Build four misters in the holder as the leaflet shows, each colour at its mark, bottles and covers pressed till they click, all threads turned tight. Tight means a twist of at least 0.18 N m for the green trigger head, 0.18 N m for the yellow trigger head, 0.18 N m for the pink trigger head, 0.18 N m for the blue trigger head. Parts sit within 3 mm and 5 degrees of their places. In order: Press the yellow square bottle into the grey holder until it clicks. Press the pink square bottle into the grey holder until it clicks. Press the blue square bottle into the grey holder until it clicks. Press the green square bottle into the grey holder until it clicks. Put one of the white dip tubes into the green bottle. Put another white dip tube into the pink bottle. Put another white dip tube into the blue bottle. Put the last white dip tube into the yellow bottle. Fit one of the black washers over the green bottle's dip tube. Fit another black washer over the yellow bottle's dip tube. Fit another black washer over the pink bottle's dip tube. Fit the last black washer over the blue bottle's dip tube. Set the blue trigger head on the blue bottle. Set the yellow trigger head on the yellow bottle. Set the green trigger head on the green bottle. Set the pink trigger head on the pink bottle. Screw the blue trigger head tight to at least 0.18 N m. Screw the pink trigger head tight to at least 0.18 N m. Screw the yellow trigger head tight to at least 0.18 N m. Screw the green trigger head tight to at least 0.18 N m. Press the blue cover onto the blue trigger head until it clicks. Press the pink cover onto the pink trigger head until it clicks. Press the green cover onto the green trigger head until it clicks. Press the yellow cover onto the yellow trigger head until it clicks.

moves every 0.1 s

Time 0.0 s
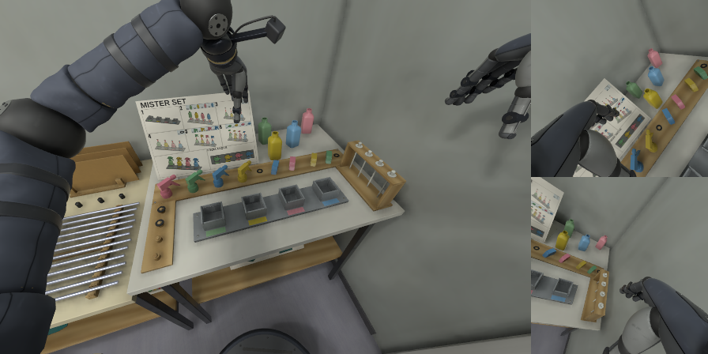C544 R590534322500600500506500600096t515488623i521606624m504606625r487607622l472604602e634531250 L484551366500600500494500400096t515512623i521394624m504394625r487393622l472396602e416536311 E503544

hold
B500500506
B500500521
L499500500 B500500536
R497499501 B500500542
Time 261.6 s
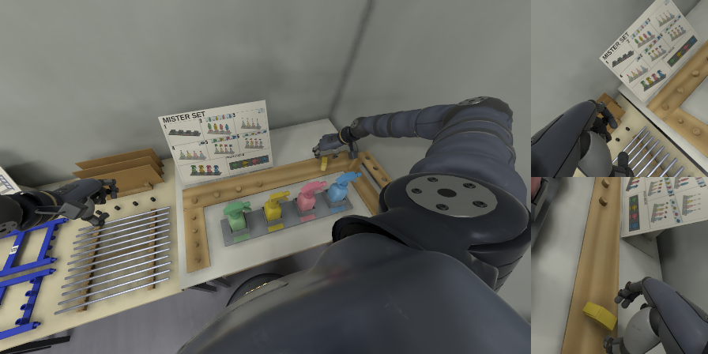C556 R570664388521596516404517524053t515513624i524580625m506580625r490540566l479539560e604560322 L399612300500600500505500400025t516480606i517426607m506456574r490460566l479461559e368555202 E469556

R500502500t500505500i500495500m500495500
R500509500
R500517500t500505500i500495500m500495500
R500520500t500504500i500495500m500495500
R500518499500500499500t500504500i500495500m500495500
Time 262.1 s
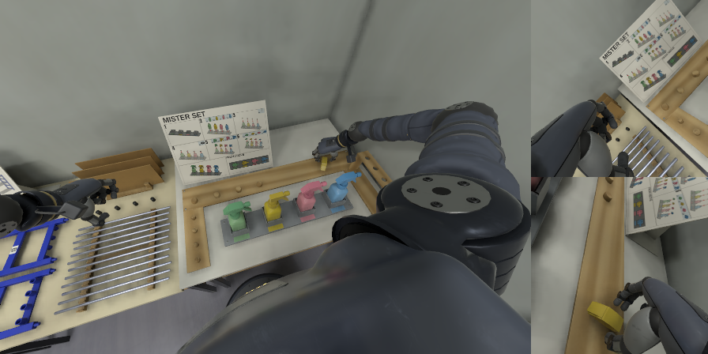C556 R571670388521596516404517524041t515519624i524574625m506574625r490540566l479539560e601564323 L399612300500600500505500400025t516480606i517426607m506456574r490460566l479461559e368555202 E469556

R500511499t500504500i500495500m500495500
Rt500504500i500495500m500495500
Rt500504500i500495500m500495500
Rt500504500i500495500m500495500
Rt500504500i500495500m500495500
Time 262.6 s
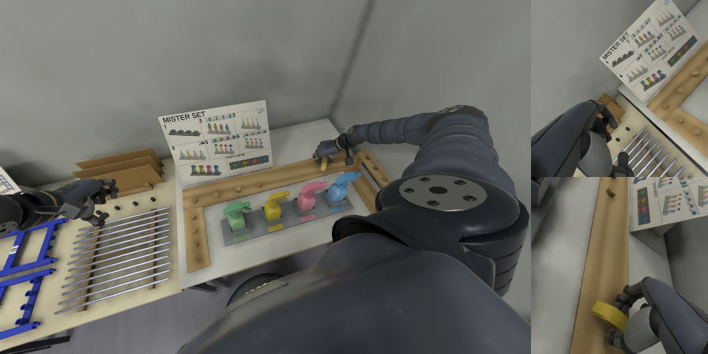C556 R571673388522596516405518524027t515524624i524566625m506566625r490540566l479539560e600566324 L399612300500600500505500400025t516480606i517426607m506456574r490460566l479461559e368555202 E469556

Rt500504500i500495500m500495500
Rt500505500i500495500m500495500
Rt500501500i500499500m501500500
Rt501514496i499494498m500495497r500500499l500501498
Rt503526491i498489496m499490495r500500497l501500497
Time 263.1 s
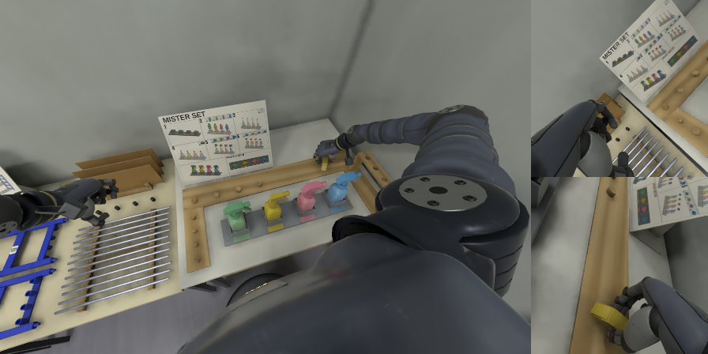C556 R571673388522596516405517524021t515527625i524562626m507563625r490540566l478539559e600566324 L399612300500600500505500400025t516480606i517426607m506456574r490460566l479461559e368555202 E469556

Rt504532487i497484494m499485493l501500497
Rr500500497l501501497
Rt504530488i497483494m499484493r500500497l501501497
Rr500500497
R500499500r500500497l500500498 L500499500
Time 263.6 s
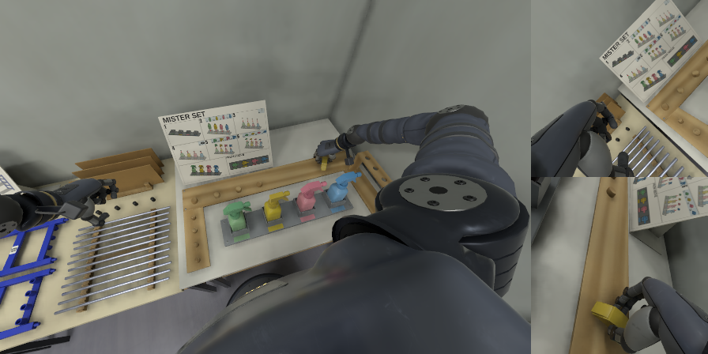C556 R571673387522596516405518524018t515529624i523562626m506562625r490540561l479540555e600566324 L399612300500600500505500400025t516480606i517426607m506456574r490460566l479461559e368555202 E469556

R500495501e499494500 L500494500e500494501
R500487500t503530488i499482493r500501497l500500498e499486501 L500486500e500485501
R500479500e501479500 L500479500e500480501
R500476500e503479499 L500477499e500481500
R500480500r499501499l500501499e502482499 L500481499e500484500
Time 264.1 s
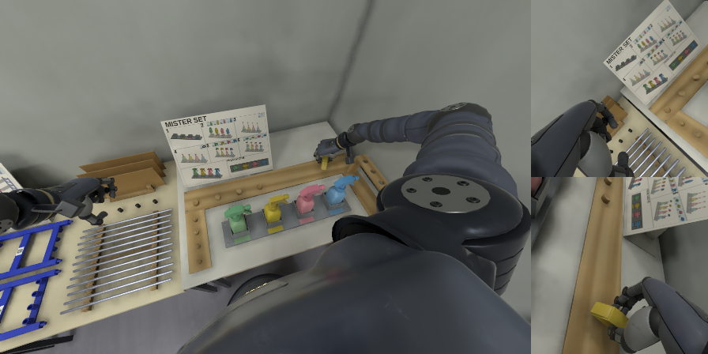C556 R570671388522596516405517524018t515529624i525562625m505562625r490541557l479540552e600564324 L399610300500600500505500400025t516480606i517426607m506456574r490460566l479461559e368554202 E469556

R500485500e500485499 L500485500e500485501
R500484500e499484500 L500484500e500484501
R500482500i496483494r500501499l500501499e499481500 L500482500e500481500
R500485500e498483501 L500485499e501481500
R500492499e497491501 L500492499e500488501
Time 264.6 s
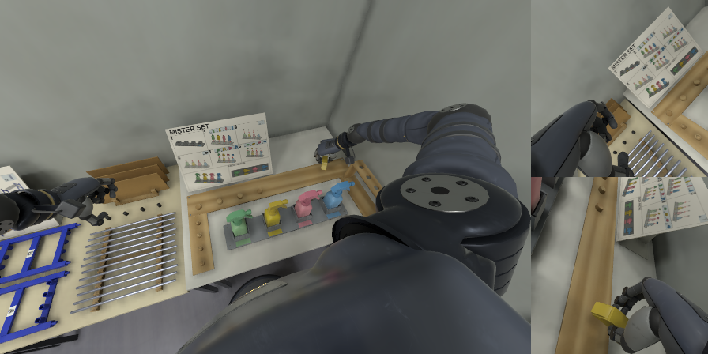C556 R571672388522596516405517524018t515529624i524562626m505562625r490542556l478542551e600565324 L399611300500600500505500400025t516480606i517426607m506456574r490460566l479461559e368554202 E469556

L500498500
hold
hold
hold
R493496494500503500500
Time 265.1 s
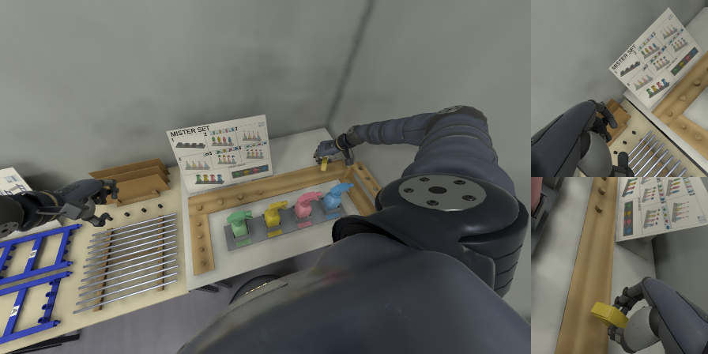C556 R571673387522596516405518524018t515529624i524562626m505562625r490542556l478542551e600566323 L400612300500600500505500400025t516480606i517426607m506456574r490460566l479461559e368555202 E469556

R487492487500506499500
R484489483499507499500
R482489482499508499500
R482490482499508499500
R483490483499507499500
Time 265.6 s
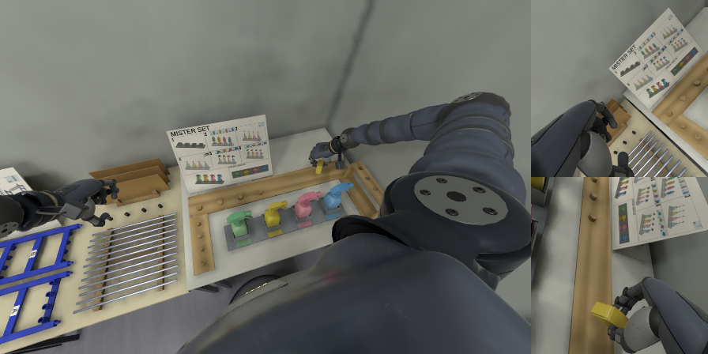C556 R562668379525596512409519536018t515529624i524562626m505562625r490542556l478542551e602558323 L400612300500600500505500400025t516480606i517426607m506456574r490460566l479461559e368555202 E469556

R484490483499507499500
R484491484499507500500
R485491484499507500500
R484490484499508499500
R479487478499510498500
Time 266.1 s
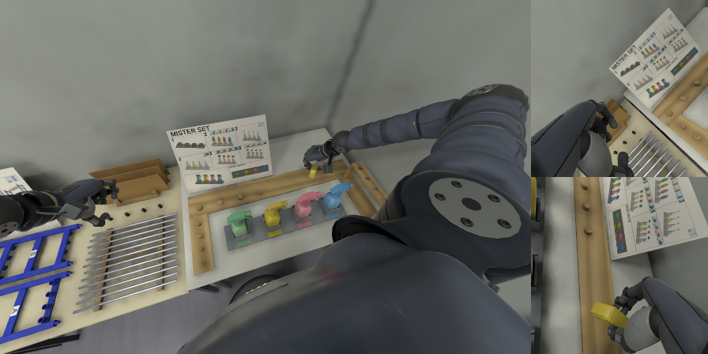C556 R553663370528596507414521547018t515529624i524562626m505562625r490542556l478542551e604554322 L399612300500600500505500400025t516480606i517426607m506456574r490460566l479461559e368555202 E469556

R471483472499513498500
R467480468499515498500
R466479467498515499500
R466480467498515499500
R466481467498515498500
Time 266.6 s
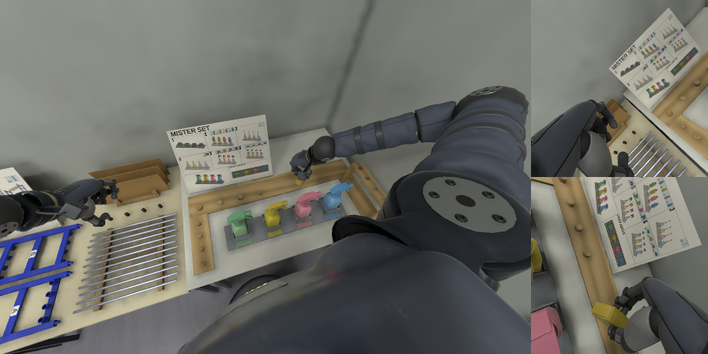C556 R537653353531595497430525567018t515529624i524562626m505562625r490542556l478542551e604555322 L400612300500600500505500400025t516480606i517426607m506456574r490460566l479461559e368555203 E469556

R466480467498515499500
R466480466498515499500
R467481466497515499500
R467481466497515498500e463505525
R467487467497515498500
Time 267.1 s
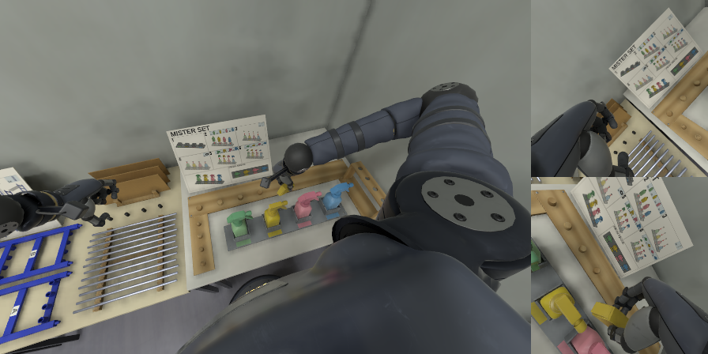C556 R518642334530594485452529583018t515529624i524562626m505562625r490542556l478542551e590558333 L399612300500600500505500400025t516480606i517426607m506456574r490460566l479461559e368555202 E469556

R468494468498514499500
R477505476498510499500
R488513488499506500500
R496512496t503530488i497482492r500501500
hold
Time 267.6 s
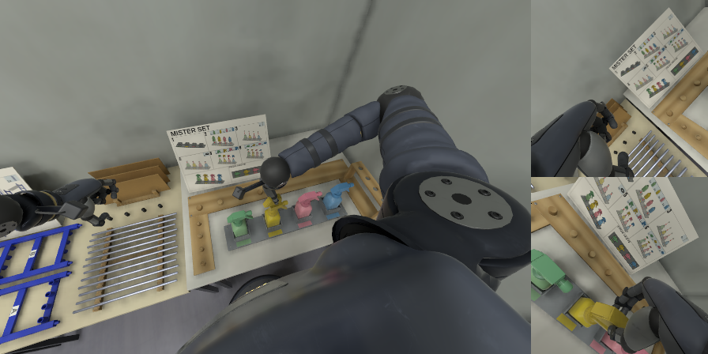C556 R508644323528593478467531589018t515529624i523562626m505562625r490542556l478542551e575565339 L400612300501600500505500400025t516480606i517426607m506456574r490460566l479461559e368555202 E469556

hold
hold
R500500500500502499500
R499501500500503498500
R499503500500503498500
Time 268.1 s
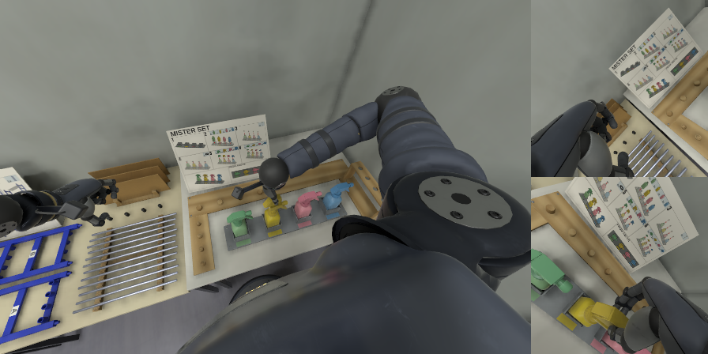C556 R508644323529593477469532590018t514529624i523562625m505562625r490543556l478542551e574565339 L400612300500600500505500400025t516480606i517426607m506456574r490460566l479461559e368555202 E469556

R500504500
R501504499
R501504498
R502503495
R502501493501500500500
